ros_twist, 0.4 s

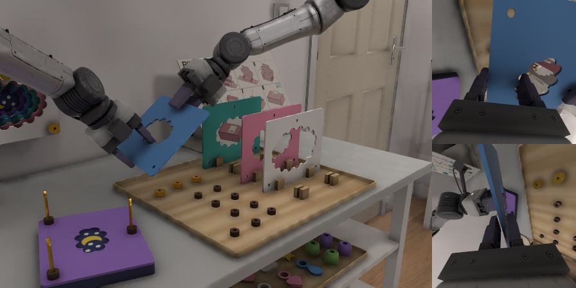R 83 -21 204, 28 71 -64, -24 -60 -76, 17. L 123 75 125, -23 -60 -77, -29 -71 64, 55. Base. Camera -508 675 400, 55 -78 -29, -81 -58 0

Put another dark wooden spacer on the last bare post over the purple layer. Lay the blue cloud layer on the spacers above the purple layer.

right_twist: {linear: {x: -0.023, y: -0.073, z: 0.056}, angular: {x: -0.05, y: -0.04, z: 0.11}}
right_gripper: {position: 0.034}
left_twist: {linear: {x: -0.004, y: 0.023, z: 0.006}, angular: {x: 0.11, y: -0.03, z: -0.03}}
left_gripper: {position: 0.045}
cmd_vel: {linear: {x: 0.000, y: 0.000}, angular: {z: 0.000}}
